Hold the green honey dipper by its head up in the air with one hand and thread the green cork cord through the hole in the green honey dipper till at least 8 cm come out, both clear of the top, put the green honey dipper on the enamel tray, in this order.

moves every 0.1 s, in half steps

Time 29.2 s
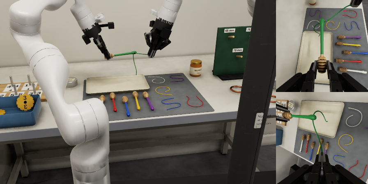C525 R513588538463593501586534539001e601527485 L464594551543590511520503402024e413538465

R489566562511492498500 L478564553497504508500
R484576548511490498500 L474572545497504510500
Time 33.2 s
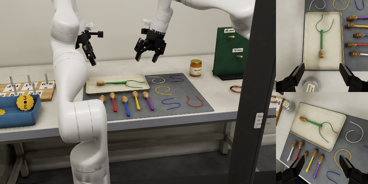C525 R507599547466594508582525552085e589539486 L447603561534594506515501401085e437550483

hold
hold
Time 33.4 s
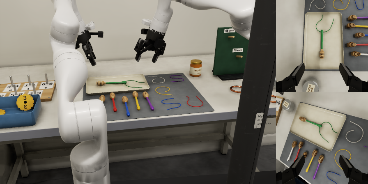C525 R507599547466594508582525552085e589539486 L447603561534594506515501401085e437550483

hold
hold
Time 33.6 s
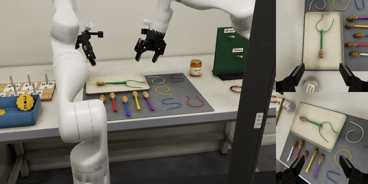C525 R507599547466594508582525552085e589539486 L447604561534594506515500401085e437550483

hold
hold
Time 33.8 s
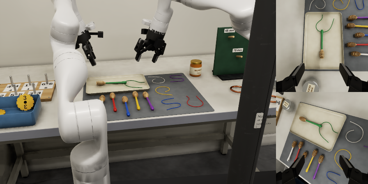C525 R507599547466594508582525552085e589539486 L447604561534594506515500401085e437550483

done
